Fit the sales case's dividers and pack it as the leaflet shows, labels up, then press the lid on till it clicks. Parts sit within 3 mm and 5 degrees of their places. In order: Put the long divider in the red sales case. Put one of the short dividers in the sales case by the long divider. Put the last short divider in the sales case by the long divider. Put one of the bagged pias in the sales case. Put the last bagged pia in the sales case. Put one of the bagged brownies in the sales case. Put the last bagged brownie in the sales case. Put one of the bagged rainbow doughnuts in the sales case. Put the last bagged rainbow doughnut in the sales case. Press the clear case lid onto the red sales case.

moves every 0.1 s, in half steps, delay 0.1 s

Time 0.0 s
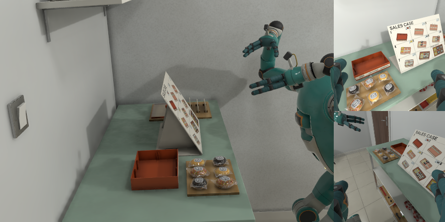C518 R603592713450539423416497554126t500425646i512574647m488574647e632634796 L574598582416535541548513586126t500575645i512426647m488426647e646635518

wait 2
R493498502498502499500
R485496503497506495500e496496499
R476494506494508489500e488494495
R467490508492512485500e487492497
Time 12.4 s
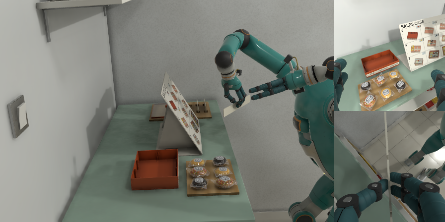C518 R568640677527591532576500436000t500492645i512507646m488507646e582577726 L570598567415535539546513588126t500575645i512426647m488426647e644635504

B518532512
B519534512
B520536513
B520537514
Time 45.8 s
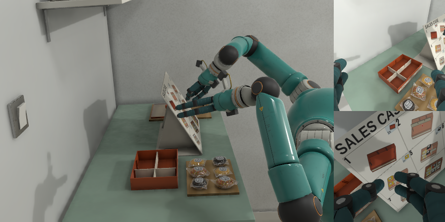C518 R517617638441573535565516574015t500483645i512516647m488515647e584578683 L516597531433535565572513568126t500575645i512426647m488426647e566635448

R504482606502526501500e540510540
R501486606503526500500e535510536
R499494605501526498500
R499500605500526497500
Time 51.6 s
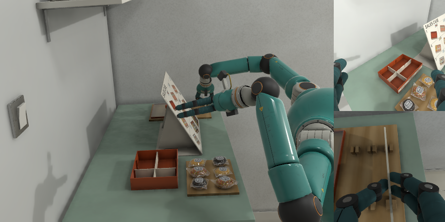C518 R542660764502581559600500497000t500492645i512507647m488507646e614605713 L516598531433535565572513568126t500575645i512426647m488426647e566635448

R494420500501498498500
R487414500503496500500
R471410494506490502500
R455408491506486505500
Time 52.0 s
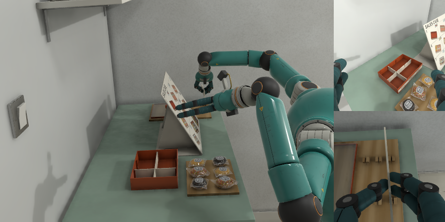C518 R541643764501580559600500498000t500492645i512507647m488507646e613601711 L516598531433535565572513568126t500575645i512426647m488426647e566635448

R446410485508482507500
R443414480510480506500
R444416470512476508500e477468480
R447418457512474508500
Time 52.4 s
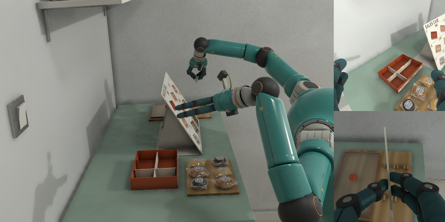C518 R530624761490577563599504511000t500492645i512507647m488507646e607596708 L516598531433535565572513568126t500575645i512426647m488426647e566635448

R457426439512474508500
R467438422509472508500
R481454409509474508500
R491468400508476507500
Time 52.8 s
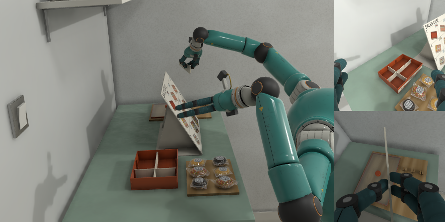C518 R519608749473571565595508531000t500492645i512507647m488507646e606590705 L516598531433535565572513568126t500575645i512426647m488426647e566635448

R501480392505478504500
R508488393503480503500
R511492393503480503500
R512494394502482501500e510486495
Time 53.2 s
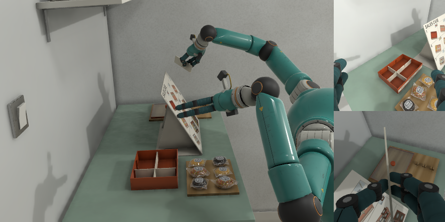C518 R518602726459566563588510547000t500492645i512507647m488507646e611589706 L516598531433535565572513568126t500575645i512426647m488426647e566635448

R513494393500482500500e502482491
R512496391500484500500e495482490
R511496393499484502500
R511494393497484500500
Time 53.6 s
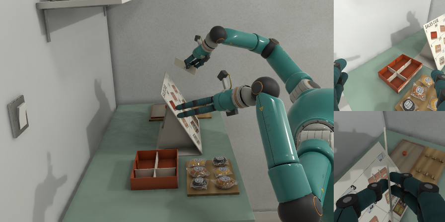C518 R521601702450565557580510559000t500492645i512507647m488507646e611586704 L516597531433535565572513568126t500575645i512426647m488426647e566635448

R509490392498482499500
R508490393498482499500
R504488395497484497500e471470467
R499486394497484497500e469464460
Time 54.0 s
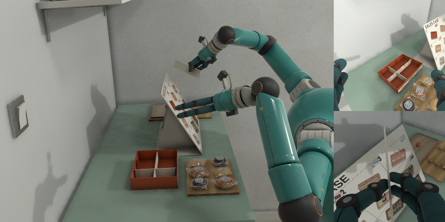C518 R522599679443565550572511568000t500492645i512507647m488507646e606581700 L516598531433535565572513568126t500575645i512426647m488426647e566635448

R496484394497482497500
R494482394497482497500
R490482396495482496500
R484482393495480496500
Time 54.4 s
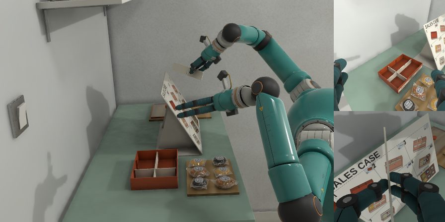C518 R521596655438567541563511577000t500492645i512507647m488507646e599574691 L516598531433535565572513568126t500575645i512426647m488426647e566635448

R477486395498478496500e460476442
R470490397500478494500e459478438
R464500401501476493500e456486438
R456510404501474493500
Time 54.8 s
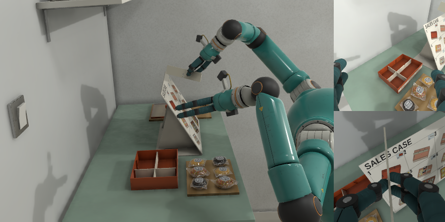C518 R516593632436570530551510585000t500492645i512507647m488507646e589569678 L516598531433535565572513568126t500575645i512426647m488426647e565635448

R450528414501474493500
R446546425502474491500
R446564437502474491500
R449576448502474491500
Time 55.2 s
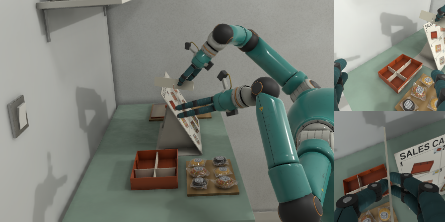C518 R505598613436574519535506594000t500492645i512507647m488507646e578571666 L516598531433535565572513568126t500575645i512426647m488426647e566635448

R453588459502476491500
R457592468502480494500
R460596473502482494500e467544493
R463596476501482493500e470544492
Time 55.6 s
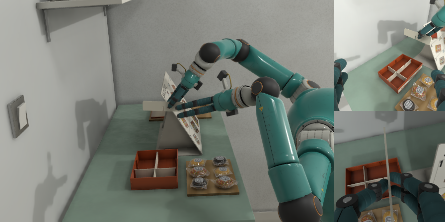C518 R495617603438578510518502598000t500492645i512507647m488507646e568580662 L516598531433536565572513568126t500575645i512426647m488426647e566635448

R467588480500484494500e473544495
R472576486501486496500
R482552490500490497500
R490534494501494498500
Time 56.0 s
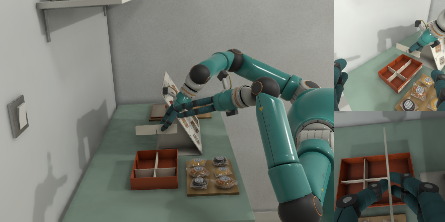C518 R488636599441581504507500600000t500492645i512507647m488507646e562589660 L516598531433535565572513568126t500575645i512426647m488426647e566635448

R494516498
hold
hold
hold
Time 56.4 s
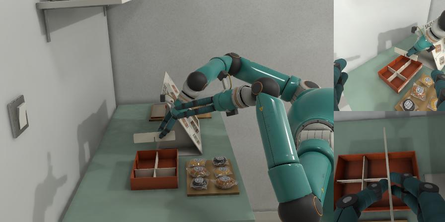C518 R486641598442581502504500600000t500492645i512507647m488507646e561592659 L516598531433535565572513568126t500575645i512426647m488426647e566635448

hold
R500508500
R500522500503502500500
R498540499506504500500
R497552497506506500500
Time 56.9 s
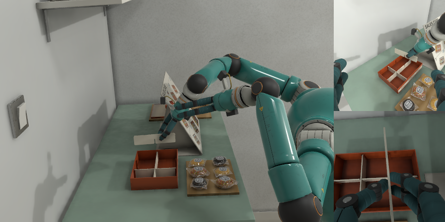C518 R486644598442581504505498600000t500492645i512507647m488507646e560593659 L516598531433535565572513568126t500575645i512426647m488426647e566635448

R497556497506506500500
R497550500506504500500
R498540499
R500534500
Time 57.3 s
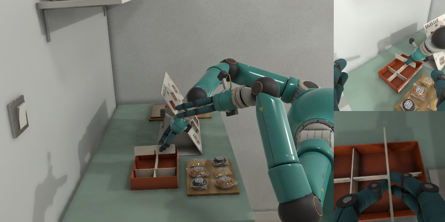C518 R486655598442581509508494599000t500492645i512507647m488507646e558597656 L516598531433535565572513568126t500575645i512426647m488426647e566635448

R500526500
R500520500
hold
hold
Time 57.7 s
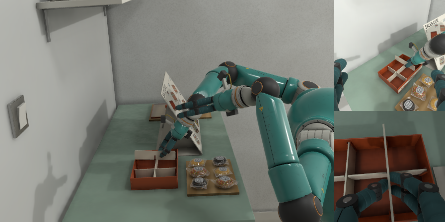C518 R486660598442581509508494600000t500492645i512506646m488507647e557600656 L516598531433535565572513568126t500575645i512426647m488426647e566635448

hold
R500502500
hold
R502504501
hold
R499502502
hold
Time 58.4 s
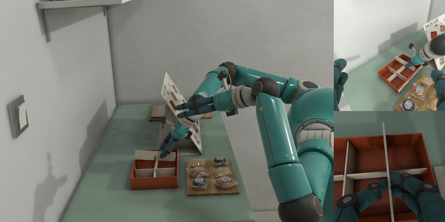C518 R486661598442581509508494600000t500492645i512506646m488507647e556600656 L516598531433535565572513568126t500575645i512426647m488426647e566635448

hold
hold
R500504500
R500508500
R500510500
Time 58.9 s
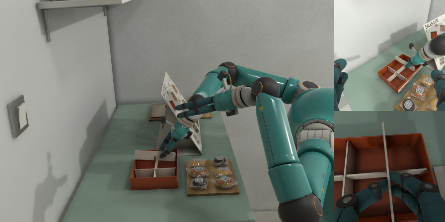C518 R486661598442581509508494600000t500492645i512506646m488507647e556601656 L516598531433535565572513568126t500575645i512426647m488426647e566635448

R500510500
R500512500
R500512500
R500512500
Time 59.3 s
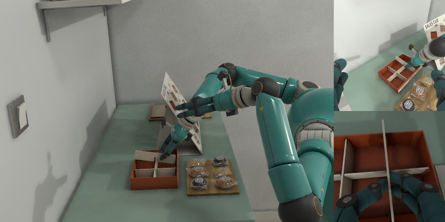C518 R486663598442581509508494600000t500492645i512506646m488507647e556602656 L516598531433535565572513568126t500575645i512426647m488426647e566635448

R500512500500502500500
R500512500
R499512502
R499512502
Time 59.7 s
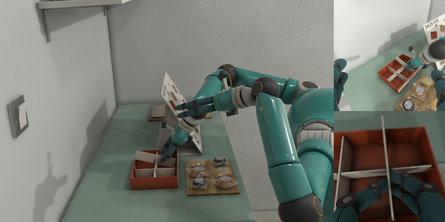C518 R486665598442581510509494599000t500492645i512506646m488507647e556603656 L516598531433535565572513568126t500575645i512426647m488426647e566635448

R500500500500500500500
R500500500500500497500
hold
hold
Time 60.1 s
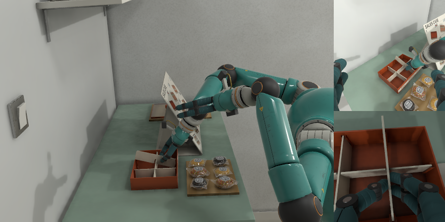C518 R486665598442581510509494599000t500492645i512506646m488507647e556603656 L516598531433535565572513568126t500575645i512426647m488426647e566635448

hold
hold
R499496502501500496500
R499490502501500493500i500491496m500489494
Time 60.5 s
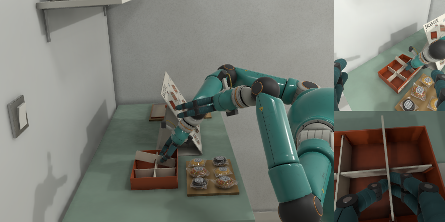C518 R486665598442581510509494599000t500492645i512506646m488507647e556603656 L516598531433535565572513568126t500575645i512426647m488426647e566635448

R497486500501500490500
R500484500500500487500
R500482500499500486500
R500482500499500486500
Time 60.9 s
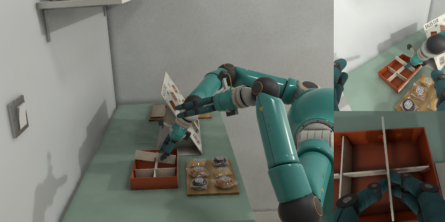C518 R486662598449585510509493599000t500492645i512506646m488507646e556602655 L516598531433535565572513568126t500575645i512426647m488426647e566635448

R500482500500500487500
R500482500500500487500
R498482499499500489500
R498482499499500489500
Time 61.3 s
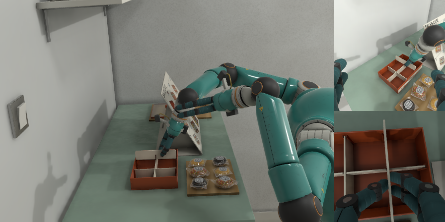C518 R486658598457590510508493599000t500492645i512507646m488507646e555601653 L516598531433535565572513568126t500575645i512426647m488426647e566635448

R500482500500500487500
R500484500500500487500
R501486498499498489500
R500488500
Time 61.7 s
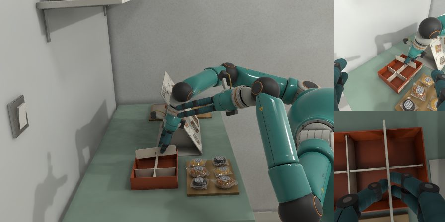C518 R486655598466593510507492599000t500492645i512507646m488507646e555600649 L516598531433535565572513568126t500575645i512426647m488426647e566635448

R500492500500500497500
hold
hold
hold
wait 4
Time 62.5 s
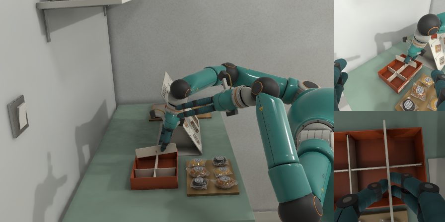C518 R486654598468594509507493599000t500492645i512507646m488507646e555600648 L516598531433535565572513568126t500575645i512426647m488426647e566635448

R499502502500500503500
R499504502500500506500
R500506500500500506500
R500506500499500507500
R502506501499500507500
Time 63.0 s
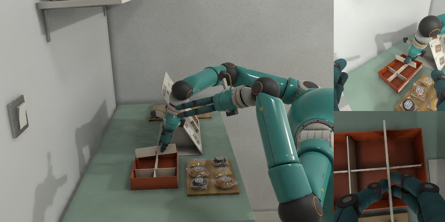C518 R486654598465593510507492599000t500492645i512507646m488507646e555600649 L516598531433535565572513568126t500575645i512426647m488426647e566635448

R500506503501500508500
R500506500501500508500
R500506500500500506500
hold
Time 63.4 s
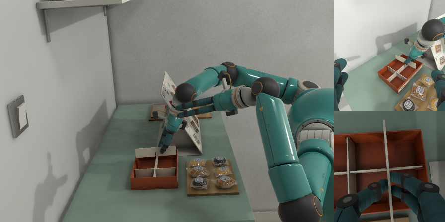C518 R486656598459591509507493599000t500492645i512507646m488507646e556600652 L516598531433535565572513568126t500575645i512426647m488426647e566635448

Ri500490496m500490496
hold
hold
R500502500
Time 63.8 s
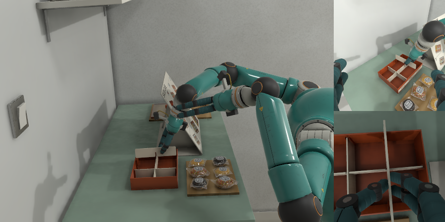C518 R486656598459591510508493599000t500492645i512507647m488507646e556600652 L516598531433535565572513568126t500575645i512426647m488426647e566635448

R500506500502500501500
R500510500
R500510500
R499510502
